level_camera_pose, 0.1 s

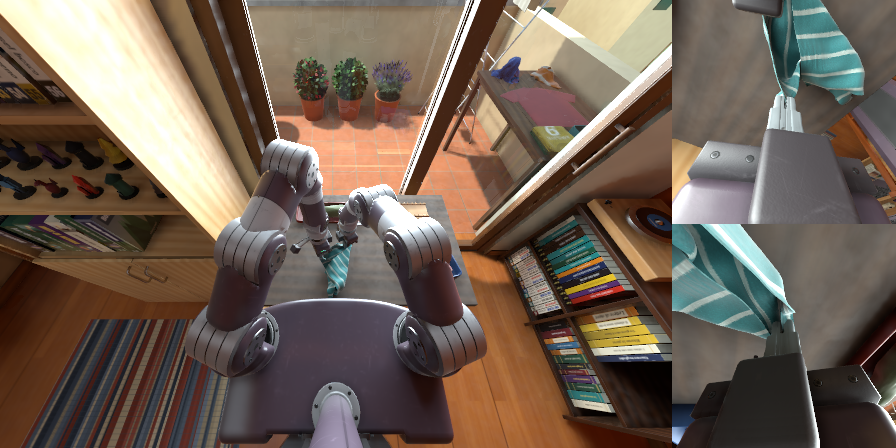R 46 881 458, 0 100 0, -44 0 90, 3. L -60 784 371, 0 100 0, 41 0 -91, 2. Base. Head 0 57. Camera 895, 0 84 54, 100 0 0
R512720364500600500456500590003 L485696343500600500541500409002 B500500500 E500500

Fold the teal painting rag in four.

R512717364500600500455500589003 L485694344500600500543500410003 E499500
